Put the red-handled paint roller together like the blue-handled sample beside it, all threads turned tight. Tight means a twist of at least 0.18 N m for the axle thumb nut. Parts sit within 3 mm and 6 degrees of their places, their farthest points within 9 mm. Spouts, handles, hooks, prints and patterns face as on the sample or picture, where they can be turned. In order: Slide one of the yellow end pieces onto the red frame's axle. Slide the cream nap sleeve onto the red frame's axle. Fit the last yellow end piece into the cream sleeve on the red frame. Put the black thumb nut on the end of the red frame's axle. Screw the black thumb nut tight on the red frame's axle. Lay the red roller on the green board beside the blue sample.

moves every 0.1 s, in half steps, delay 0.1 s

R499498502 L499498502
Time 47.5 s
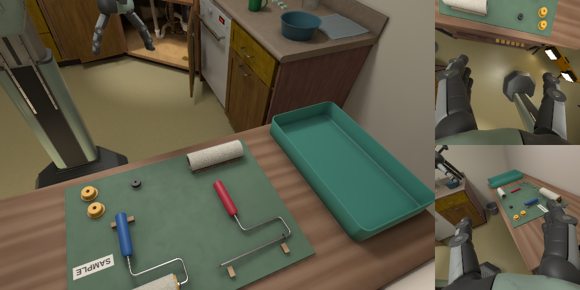C548 R340594352596525507504513401126t500425645i523574647m500574647r477574647e218611386 L433594430508592462410490457126t500576645i523426647m500426647r477426647e416500528

B501502500
B502507500
L499500502 B504515500
B507523500
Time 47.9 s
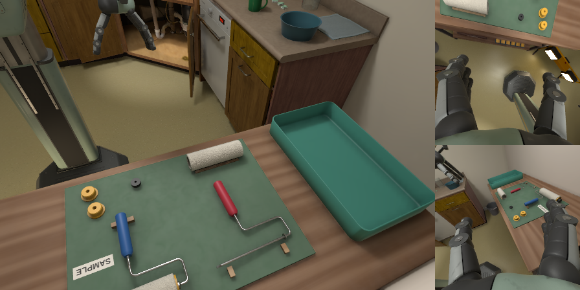C548 R343594352597525507504513401126t500425645i523574647m500574647r477574647e222611386 L435594430508592462410490457126t500576645i523426647m500426647r477426647e420500528

B510531500
B512538500
B513544499
B514549499
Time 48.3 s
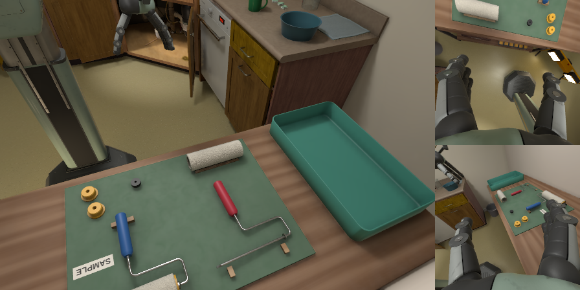C548 R360594353596525507504513401126t500425645i523574647m500574647r477574647e238611387 L452595431508592462410490457126t500576645i523426647m500426647r477426647e436500529

B516554499
R500498504 B517557500
B518561500
B520565500
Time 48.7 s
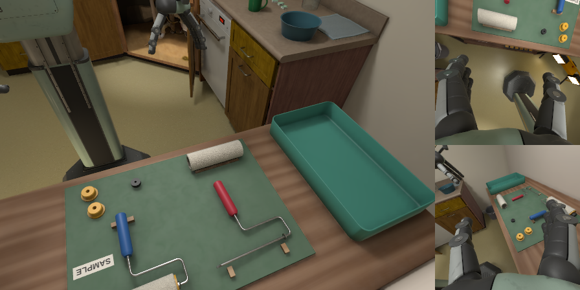C548 R385594356597525507504513401126t500425645i523574647m500574647r477574647e264611389 L477594434508592462410490458126t500576645i523426647m500426647r477426647e462500532

B521567499
B521568499
B520568499
B520567500
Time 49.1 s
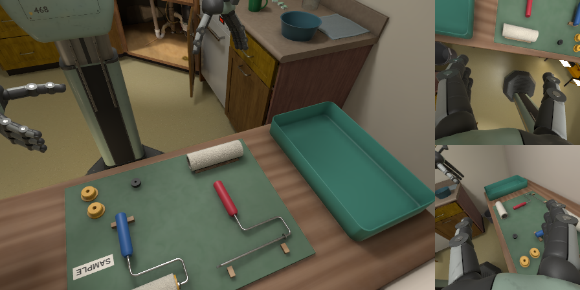C548 R417594358596526506503513401126t500425645i523574647m500574647r477574647e294611392 L509595436507592462410490458126t500576645i523426647m500426647r477426647e493500534

B519566500
B519563499
B519562499
B518557500
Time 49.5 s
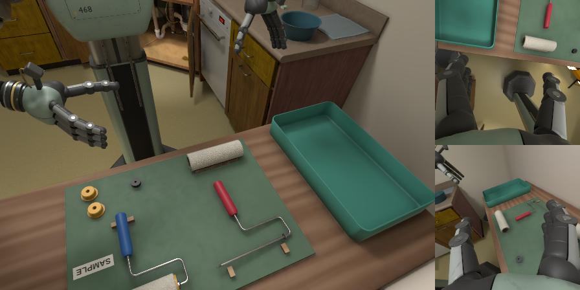C548 R445594361596526506503513401126t500425645i523574647m500574647r477574647e323611394 L538594438507592462410490458126t500576645i523426647m500426647r477426647e522500536

B516552500
B514548500
B512541499
B510534499
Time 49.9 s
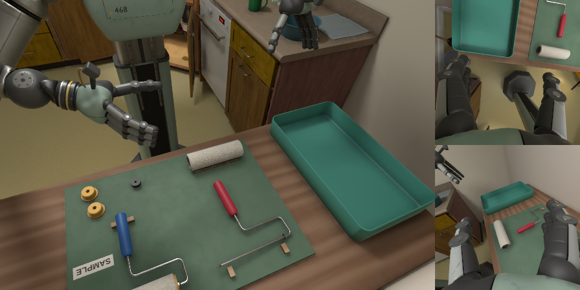C548 R468594362596526506503513401126t500425645i523574647m500574647r477574647e345611396 L560595439507592462410490458126t500576645i523426647m500426647r477426647e544500538

B508527500
B506521500
B504513500
hold
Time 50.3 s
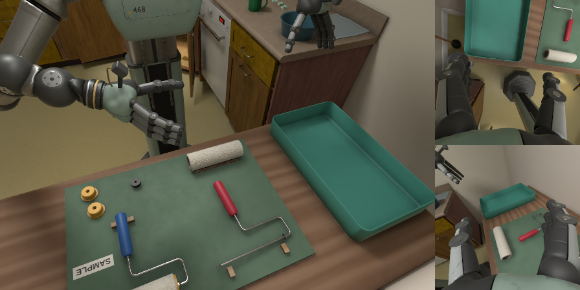C548 R477594363596526506503513401126t500425645i523574647m500574647r477574647e355611397 L570595440507592462410490458126t500576645i523426647m500426647r477426647e554500538

hold
hold
hold
hold
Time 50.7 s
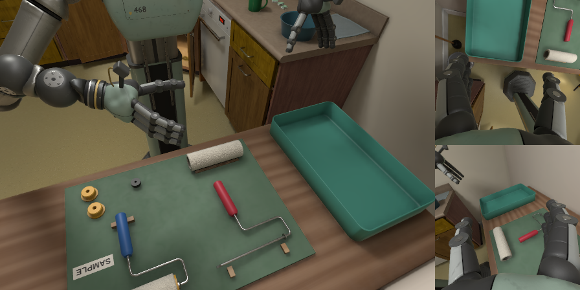C548 R476594363597525506503513401126t500425645i523574647m500574647r477574647e355611397 L569594440508592462410490458126t500576645i523426647m500426647r477426647e554500538

hold
Ri500502499r500502499
Ri500509496r500509496
Ri500514493r500514493
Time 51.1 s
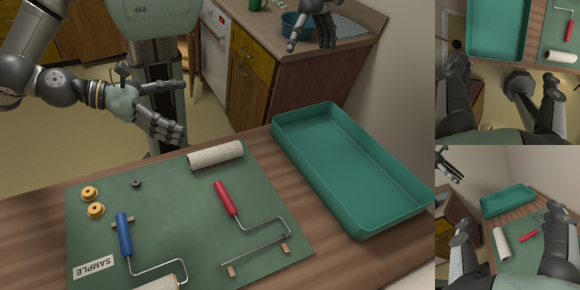C548 R477594363596526506503513401126t500425645i523576646m500574647r477576646e355611397 L570595440507592462410490458126t500576645i523426647m500426647r477426647e554500538

Ri500522487r500522487
hold
Ri500513491r500513491
Ri500508494r500508494
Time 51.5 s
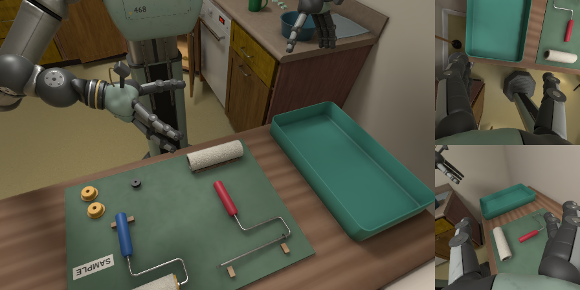C548 R477594363597525506503513401126t500424645i523597634m500574647r477597634e355611397 L570594440507592462410490458126t500576645i523426647m500426647r477426647e554500538

Ri500506495r500506495
hold
hold
L499498502499496502500
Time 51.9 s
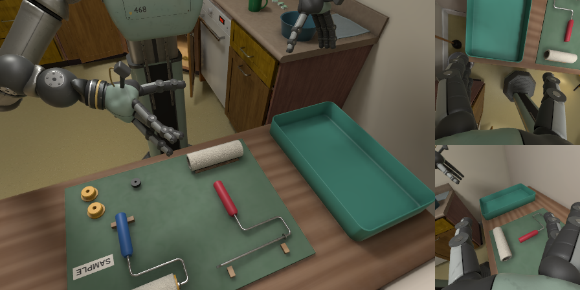C548 R477594363597525506503513401126t500424645i523603629m500574647r477603629e355611397 L570594440507592462410490458126t500576645i523426647m500426647r477426647e554500538

L500500500497490507500
L503504499493482512500e517524511
L503506497491476518500e526536517
L504508495490470524500e531544515
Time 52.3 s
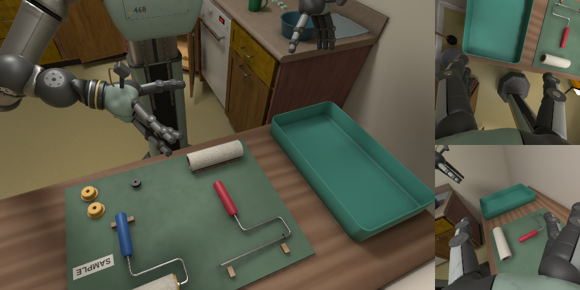C548 R477594363597525506503513401126t500424645i523603629m500574647r477603629e355611397 L570595439504591459417480448126t500576645i523426647m500426647r477426647e557504541

L506512491490462530500e535550514
L503516488489456537500e540562514
L496520483492454542500e544570509
L492524477494452547500e549578503
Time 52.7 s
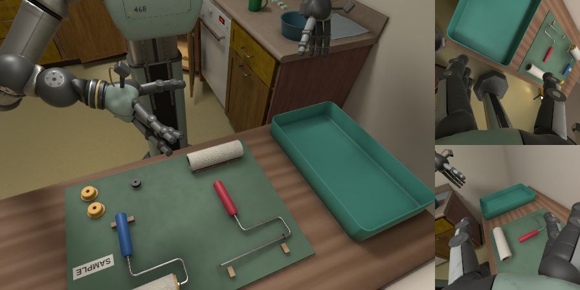C548 R477594363597525506503513401126t500424645i523603629m500574647r477603629e355611397 L570599436494588452446457428126t500576645i523426647m500426647r477426647e565517544

L488528471497452550500e552584495
L481530466500452554500e551586486
L471534460504450558500e552588474
L461534454510452560500e552586463
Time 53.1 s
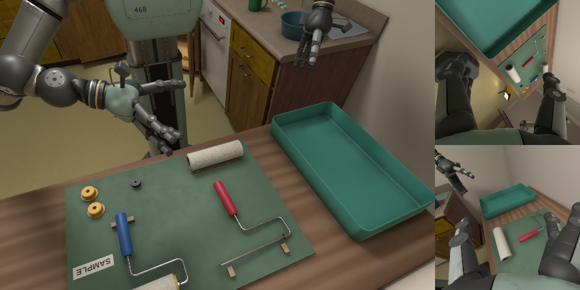C548 R477594363596526506503513401126t500424645i523603629m500574647r477603629e355611397 L566606428478582447496445417126t500576645i523426647m500426647r477426647e576536541

L452532448515456558500e552586448
L445532445522460558500e549580433
L439528443527462554500e547570422
L435526443532464550500e539558414
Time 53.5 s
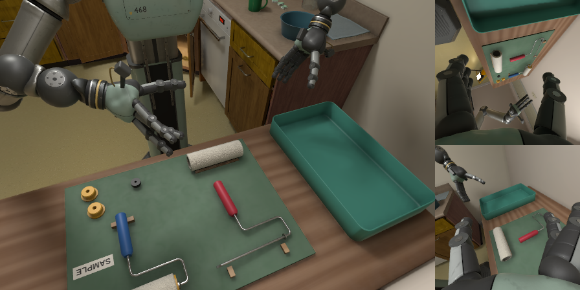C548 R477594363596526506503513401126t500424645i523603629m500574647r477603629e355611397 L555613416459577450543468415126t500576645i523426647m500426647r477426647e586553528

L433522447534468544500e533548410
L431520452538472539500e528540405
L430516454540474534500e522524399
L437512459540474523500e517506401
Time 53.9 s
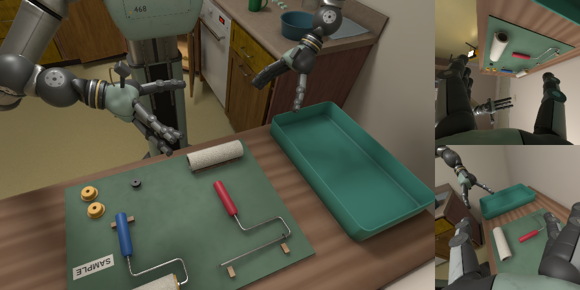C548 R477594363596526506503513401126t500424645i523603629m500574647r477603629e355611397 L540617405447575461565507424126t500576645i523426647m500426647r477426647e592561507

L443512466541476517500e509498404
L449508473539478511500e505494409
L453506477537478509500e498490415
L462506482533480503500e497484423
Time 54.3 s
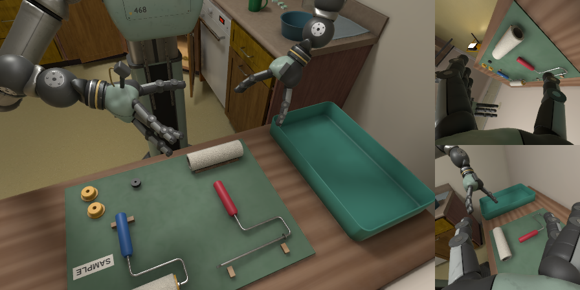C548 R477594363597525506503513401126t500424645i523603629m500574647r477603629e355611397 L529620399445580475575534443126t500576645i523426647m500426647r477426647e592559488

L471506486529482499500e495480433
L479504489523484496500e492482445
L481502492520486498500e491480453
L487502495514488497500e493482465
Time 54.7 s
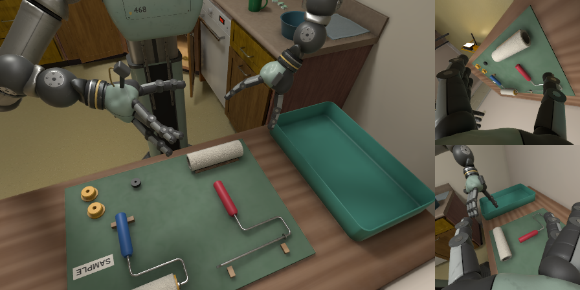C548 R477594363597525506503513401126t500424645i523603629m500574647r477603629e355611397 L524621396449584484582542460126t500576645i523426647m500426647r477426647e591555476

Re503500499 L493500495510492497500e493488474
L496500500505496498500
hold
hold
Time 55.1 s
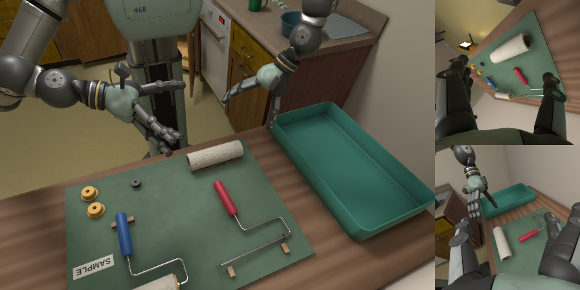C548 R477594363597525506503513401126t500424645i523603629m500574647r477603629e355611397 L523622396451586486584542466126t500576645i523426647m500426647r477426647e590553473

hold
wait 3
L497498503
hold
hold
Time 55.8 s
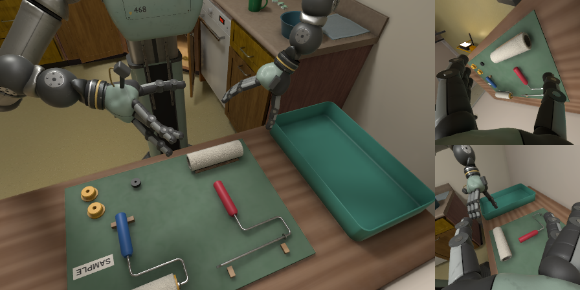C548 R477594363597525506503513401126t500424645i523603629m500574647r477603629e355611397 L523622396451586486584542465126t500576645i523426647m500426647r477426647e590553473

hold
R491504501490498503500t500503500m500497500 L495506487503494497500t500496500i500504500m500504500r500504500
R480512501479494504500t500507500m500493500 L487514469507486492500t500493500i500507500m500507500r500507500
R465522496463490506500t500510500m500490500 L476528443513476484500t500490500i500510500m500510500r500510500
R452530496451486510500t500511500m500490500 L470538421517468479500t500490500i500510500m500510500r500510500
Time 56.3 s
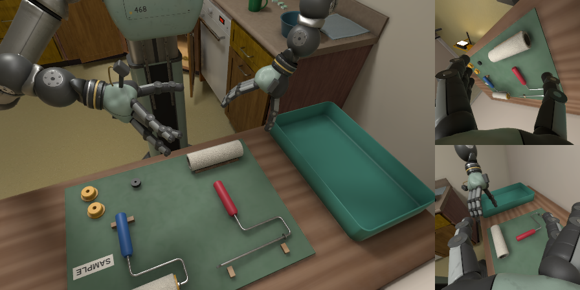C548 R474596363596529506506502400121t500429645i523603629m500568647r477603629e351609398 L521624391455588486588540473121t500571645i523432647m500432647r477432647e587553463

R442538494441482513500t500509499m500490499 L463546405521462476500t500491500i500510500m500510500r500510500
R439542495435482512500t500508499m500490499 L460550397521458474500t500492500i500511500m500511500r500511500
R439540497433480511500t500506500m500489500 L458552396522458472500t500494500i500511500m500511500r500511500e384488355
R439540497432480513500t500506500m500489500 L461550400520458472500t500494500i500511500m500511500r500511500e362480366
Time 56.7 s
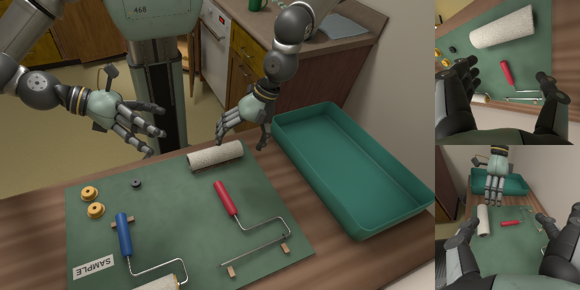C548 R462605361592540502520459411098t500440645i523603629m500555646r477603629e339602403 L514635370475597491597525505098t500560646i523444647m500444647r477444647e567552434

R439540497434478514500t500507500m500489500 L466548404518460473500t500493500i500511500m500511500r500511500e347484382
R442540498437476516500t500508500m500495500 L470544414516464476500t500492499i500511500m500511500r500511500e338490404
R442540498437472517500t500509500m500495500 L478530433511472483500t500491499i500504500m500504500r500504500e356498430
R442542498438470520500t500509500m500496500 L487516453507482488500t500491500i500504500m500504500r500504500e391512455
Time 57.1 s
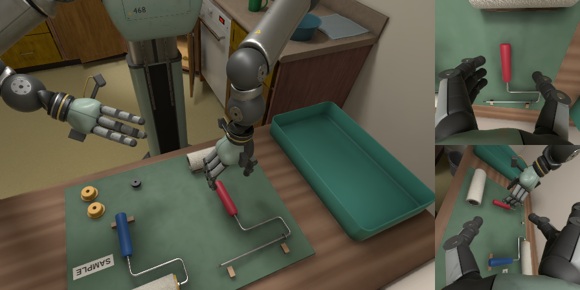C548 R449614360587550496540427445080t500447645i523603629m500545646r477603629e328593409 L507645350495600501594504534078t500553645i523457647m500457647r477457647e535550413

R443540496438468520500t500509500 L496506479502490494500t500490500e437512479
R442542498440466521500t500501500i500499501m500494500r500499501 Lt500499500i500503500m500503500r500503500
R442540498440466521500t500511499i500496504m500477496r500496504 Lt500488499i500509499m500509499r500509499
R442540498442466522500t500498500i500500501m500500501r500500501 Lt500500499i500501500m500501500r500501500
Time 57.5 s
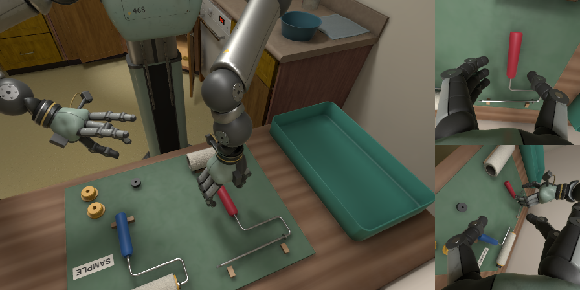C548 R436623358579560492560420493068t500454645i523603629m500540646r477603629e320580414 L506647346499600503591500540068t500546645i523460647m500460647r477460647e528551411

R445538497448468522500t500501500m500505501 Lt500497500
R450534497453470520500t500503500m500508501e484452513 Lt500499500
R451532497456468519500t500502500i500501499m500505500r500501499e489484517 L501500503t500499500i500498500m500498500r500498500
R447538498453462524500e492508519
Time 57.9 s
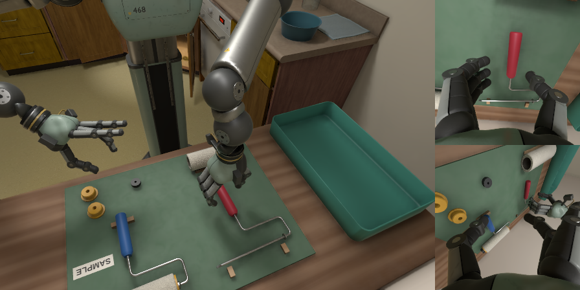C548 R424632357572568486567436537063t500457645i523601630m500538647r477601630e317570418 L506647345499600503592500540063t500542645i523461647m500461647r477461647e528551411

R442540498452458528500i500502498r500502498
R438540498451454530500
R440540499452456528500
R447538498455460525500
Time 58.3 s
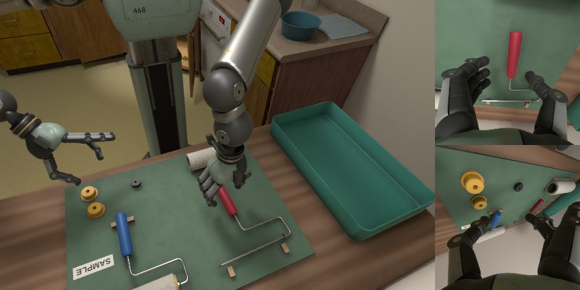C548 R412641355562576482559470575065t500458645i523601631m500540647r477601631e315576424 L506647345499600503592500540064t500542645i523460647m500460647r477460647e528551411

R455532499462466524500
R470520501474474517500
R481512503483484510500
R492504503491494505500
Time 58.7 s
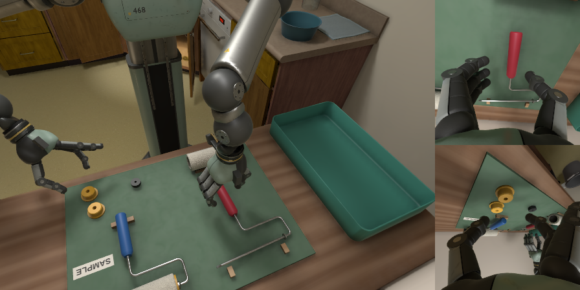C548 R403648355556579477542497591065t500458645i523601631m500540647r477601631e314579429 L506647345499600503592500540064t500542645i523460647m500460647r477460647e528551411

hold
R501498503
hold
hold
hold
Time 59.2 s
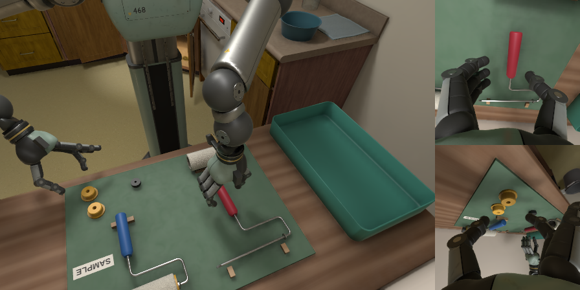C548 R402648355555580475541500591065t500458645i523601631m500540647r477601631e314579429 L506647345499600503592500540064t500542645i523460647m500460647r477460647e528551411

hold
R500496504 L502498505
R502494505
hold
L503498503
hold
R500498504
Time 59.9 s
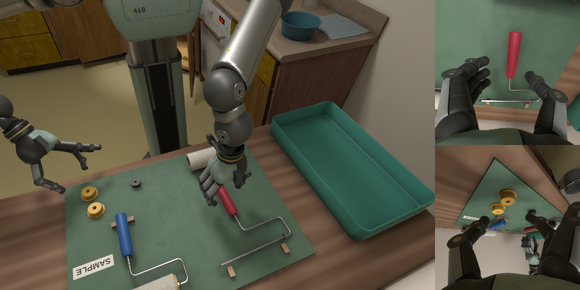C548 R402648355555580475541500591065t500458645i523601631m500540647r477601631e314579429 L506647346499600503592500540064t500542645i523460647m500460647r477460647e529551411

R503500503t500502500i500502498m500498500r500502498 L503500503t500498500i500502500m500502500r500502500
R507510503t500506500m500495500 L509512506t500495500i500505500m500505500r500505500
R515522500t500509500 L513526505
R522536498t500505500i500502498m500495500r500502498 L518540503t500495500i500505500m500505500r500505500
R522542498t500505500m500495500e511486463 L518548503t500495500i500505500m500505500r500505500
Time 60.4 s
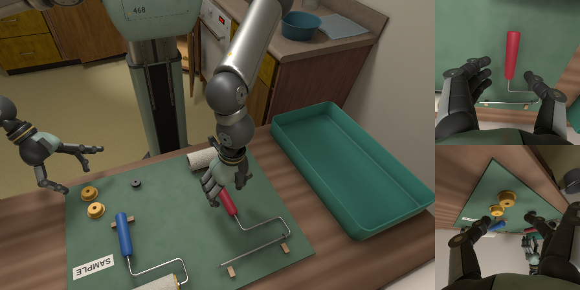C548 R405651355555580476541500591056t500463645i523601631m500536647r477601631e315576425 L508651346499600503591500540056t500538645i523464647m500464647r477464647e529555411

R515540500t500501500m500499500e511520485 L512544503t500495500i500505500m500505500r500505500
R510530502t500510498i500501499m500485497r500501499e510534496 L505534504t500495500i500505500m500505500r500505500
R504522506t500502500i500503498m500498500r500503498e509528499 L500526504t500495500i500505500m500505500r500505500
R500512504t500509498i500502498m500488497r500502498 L500518506t500495500i500505500m500505500r500505500
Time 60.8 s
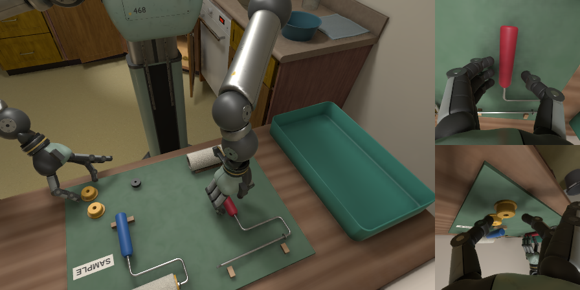C548 R408660354555580475541500591042t500468645i523600632m500528646r477600632e317581423 L510660346499600503592500540046t500533645i523470647m500470647r477470647e528560411

R500506504t500499500i500503497m500504501r500503497 L500508504t500495500i500506500m500506500r500506500
L503502503t500495500i500506500m500506500r500506500
Ri500501499r500501499 Lt500495500i500505500m500505500r500506500
Lt500495500i500506500m500506500r500506500
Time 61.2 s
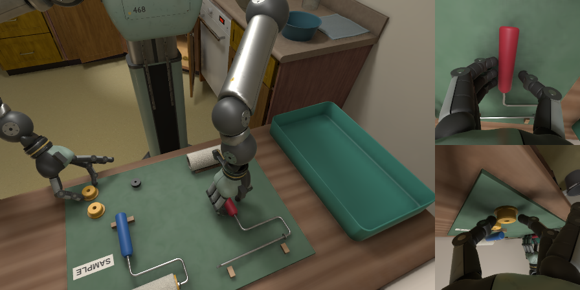C548 R408662354555580475541500591042t500469644i523602629m500529646r477602629e317582423 L510662346499600503592500540034t500528645i523476647m500476647r477476647e528561411

Lt500495500i500506500m500506500r500506500
Lt500495500i500506500m500506500r500506500
Lt500495500i500506500m500506500r500506500
Rt500501500m500498500 Lt500498499i500501499m500501499r500501499
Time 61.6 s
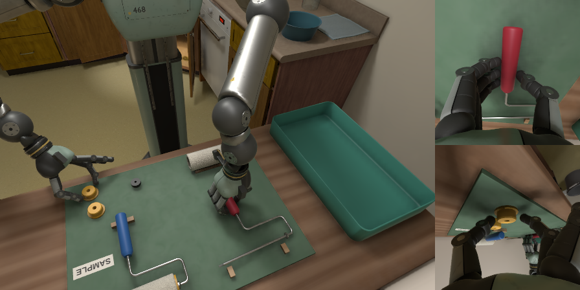C548 R408661354555580475541500591044t500469644i523602629m500530647r477602629e317582423 L510662346499600503592500540025t500524645i523481647m500481647r477482647e528561411

R499500502t500504500m500495500 Lt500485494i500507497m500507497r500507497
Lt500472487i500513494m500513494r500513494
Rt500504500m500495500 Lt500466483i500518493m500518493r500518493
R500498504t500504500m500495500
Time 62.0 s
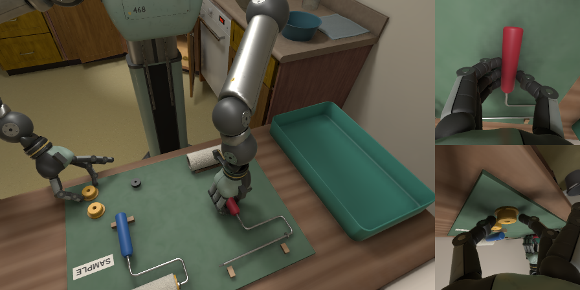C548 R408662354555580475541500591037t500471644i523602629m500526647r477602629e317582423 L510662346499600503592500540022t500522644i523483646m500483646r477483646e528561411

Rt500504500 Lm500518493r500518493
Rt500499500m500499500 Li500518493
Rt500509498i500497503m500484495r500497503
Rt500518494i500494505m500471488r500494505
Rt500524491m500465483
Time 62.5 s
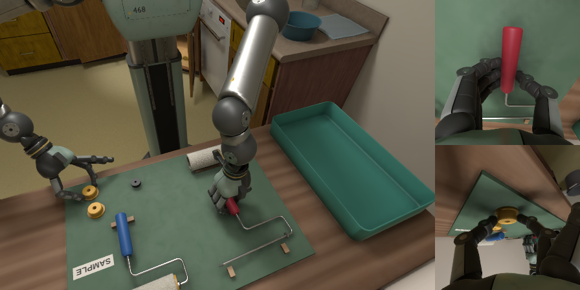C548 R408662354555580475541500591031t500473645i523602630m500522646r477602630e317582423 L510662346499600503592500540021t500522644i523483646m500483646r477483646e528561411

Ri500494505m500468485r500494505
Ri500494505r500494505
Rt500522492i500493505m500470486r500493505
Rt500521493i500493505m500471487r500493505
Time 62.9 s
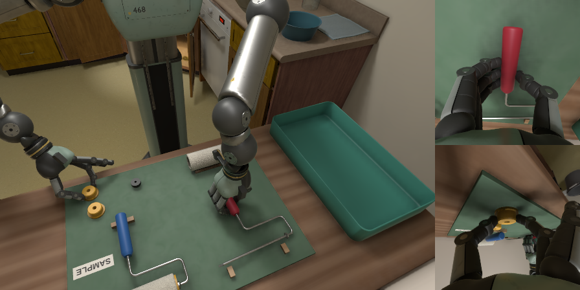C548 R408662354555580475541500591029t500475644i523594636m500521646r477594636e317582423 L510662346499600503592500540021t500522644i523483646m500483646r477483646e528561411

hold
R501494503t500520493i500495503r500495503
R501478503
R503458503500498500500
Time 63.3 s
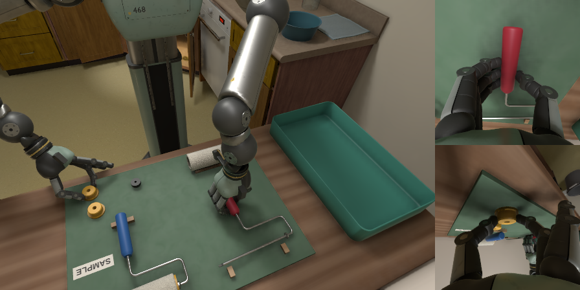C548 R408661354555580475541500591029t500475644i523587641m500521646r477587641e317581423 L510662346499600503592500540021t500522644i523483646m500483646r477483646e528561411

R513434505500496500500i500497501m500472488r500497502
R526420506500496500500 L500496504
R538430507500494500500i500497502m500471487e508488475 L500490504
R544450509500490500500t500521493i500495502r500500499 L501484503
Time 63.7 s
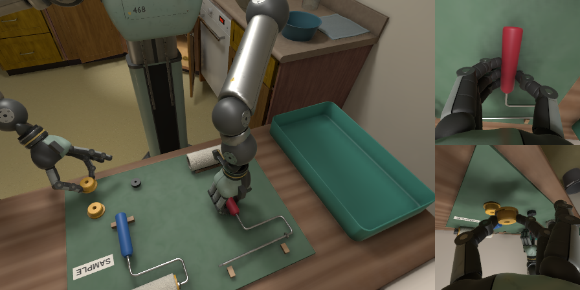C548 R412647354556580477539500592029t500475644i523583643m500521646r477584643e317574419 L510662346499600503592500540021t500522644i523483646m500483646r477483646e528561411

R546458508500490500500 L501480503
R555460509500490500500i500498501r500500499 L502472505500502500500
R566456512500488500500i500498501r500496502 L506456511498502504500
R579452513500484500500t500520493m500471488r500494503 L510444517498502510500
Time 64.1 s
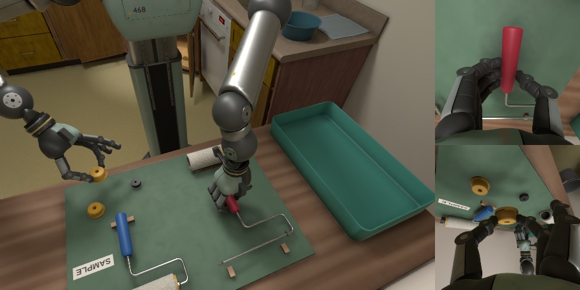C548 R423639356557580481532500595029t500475644i523580644m500521646r477584642e323584412 L510657346498600503592500539021t500522644i523483646m500483646r477483646e532556412

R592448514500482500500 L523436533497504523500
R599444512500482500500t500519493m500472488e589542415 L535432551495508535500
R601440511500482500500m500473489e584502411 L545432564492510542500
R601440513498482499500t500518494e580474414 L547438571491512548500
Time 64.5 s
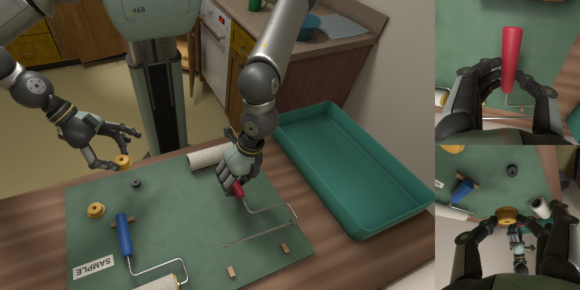C548 R442628358559580489519499598029t500475644i523578645m500522646r477578645e340592394 L515644354480598500592519535021t500522644i523483646m500483646r477483646e556550424

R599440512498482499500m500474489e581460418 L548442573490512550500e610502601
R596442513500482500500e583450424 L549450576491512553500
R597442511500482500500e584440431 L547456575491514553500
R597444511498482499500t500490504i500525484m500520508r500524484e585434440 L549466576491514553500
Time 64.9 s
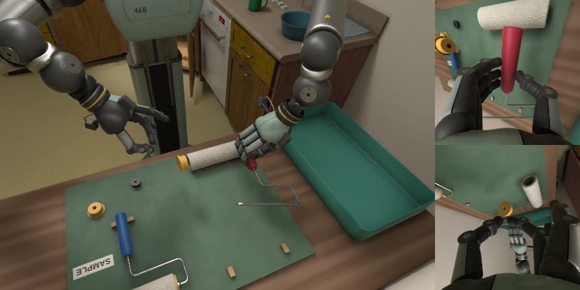C548 R464616360560580497506500600000t500488641i523578645m500501638r477578645e357581378 L524632369445584497581553525021t500522644i523483646m500483646r477483646e578552447

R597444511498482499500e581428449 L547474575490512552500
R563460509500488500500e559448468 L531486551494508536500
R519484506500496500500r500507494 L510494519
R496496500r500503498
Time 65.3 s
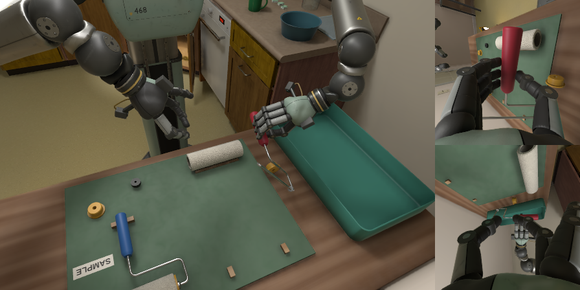C548 R481607362559581503495500600024t500478644i523601631m500520646r477600631e369571371 L533627381423563498562577516021t500522644i523483646m500483646r477483646e584556458

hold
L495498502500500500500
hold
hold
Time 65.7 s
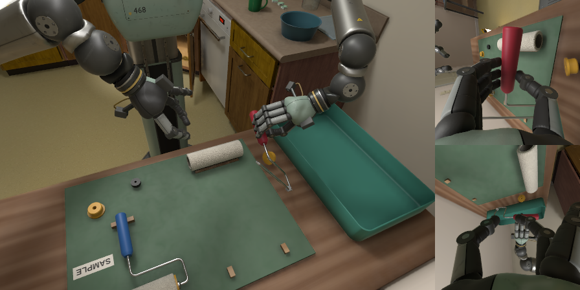C548 R480607362560580503495500600027t500477645i523602630m500522646r477603629e369571371 L531627381423563499562576517021t500522644i523483646m500483646r477483646e584556458

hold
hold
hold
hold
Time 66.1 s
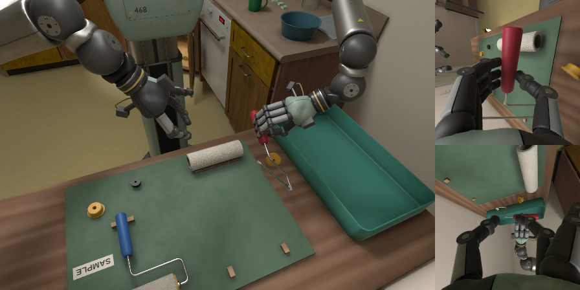C548 R480607362560580503495500600027t500477645i523602630m500522646r477603629e369571371 L532627381423563499562577517021t500522644i523483646m500483646r477483646e584556458

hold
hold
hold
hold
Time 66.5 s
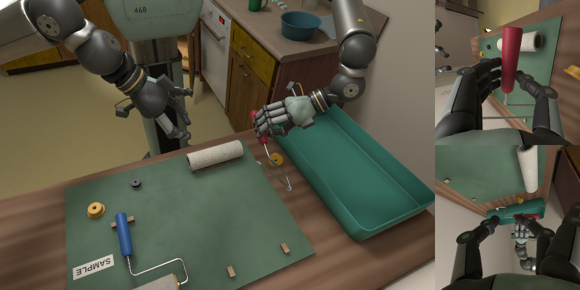C548 R480607362560580503495500600027t500477645i523602630m500522646r477602629e369571371 L532627381423563499562576517021t500522644i523483646m500483646r477483646e584556458

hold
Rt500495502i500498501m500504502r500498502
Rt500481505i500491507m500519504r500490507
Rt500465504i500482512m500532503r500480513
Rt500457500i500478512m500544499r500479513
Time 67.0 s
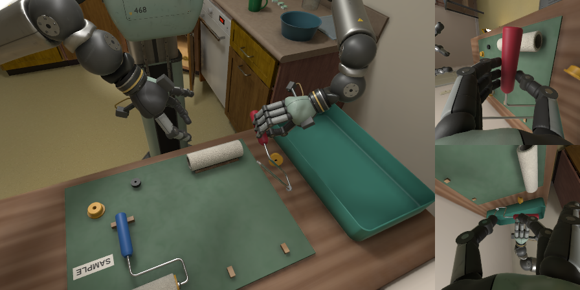C548 R480607362560580503495500600057t500462649i523591639m500538650r477593637e369571371 L532627381423563499562576517021t500522644i523483646m500483646r477483646e584556458

Rt500462496i500484508m500533497r500481510
Rt500476495i500491503m500523496
Rt500487496i500497500
Ri500499500
